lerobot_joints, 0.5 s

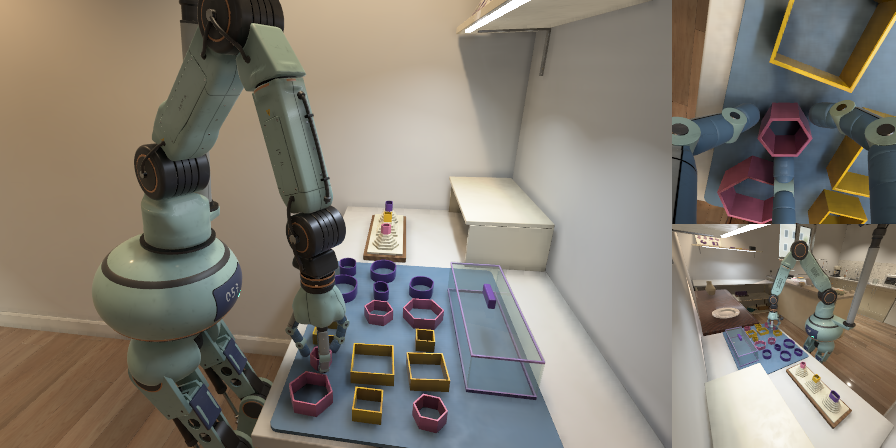R joints 28 33 123 8 19 -26, 343 -193 31, -1 0 -100, 98 -18 -1, 45, tips 0 -30 147, 27 15 146, -27 15 146. Torso joints 300. Base. Camera 476 -740 525, -16 91 -38, 99 17 -2
{"j1.pos": 27.9, "j2.pos": 33.0, "j3.pos": 122.7, "j4.pos": 8.3, "j5.pos": 19.4, "j6.pos": -25.5, "grip.pos": 32, "thumb_x.pos": 0.0, "thumb_y.pos": -30.1, "thumb_z.pos": 146.7, "index_x.pos": 26.7, "index_y.pos": 15.3, "index_z.pos": 146.4, "middle_x.pos": -26.5, "middle_y.pos": 15.2, "middle_z.pos": 146.4, "t1.pos": 300.0, "forward.pos": 0.0, "left.pos": 0.0, "turn_left.pos": 0.0}

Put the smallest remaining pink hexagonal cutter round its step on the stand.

{"j1.pos": 27.9, "j2.pos": 33.0, "j3.pos": 122.7, "j4.pos": 8.4, "j5.pos": 19.3, "j6.pos": -25.5, "grip.pos": 24, "thumb_x.pos": 0.0, "thumb_y.pos": -23.8, "thumb_z.pos": 146.7, "index_x.pos": 21.2, "index_y.pos": 12.5, "index_z.pos": 146.4, "middle_x.pos": -21.0, "middle_y.pos": 12.5, "middle_z.pos": 146.4, "t1.pos": 300.0, "forward.pos": -0.2, "left.pos": -0.1, "turn_left.pos": 0.0}
